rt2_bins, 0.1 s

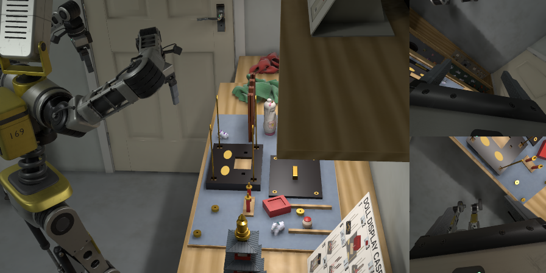R 383 -209 361, 12 1 -99, 10 -99 0, 110. L 339 210 360, 11 -4 -99, 30 95 0, 110. Base. Camera -488 -1512 1186, 52 66 -54, 76 -65 -6

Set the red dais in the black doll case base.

0 128 128 128 128 128 128 0 128 128 128 128 128 128 0 149 128 128
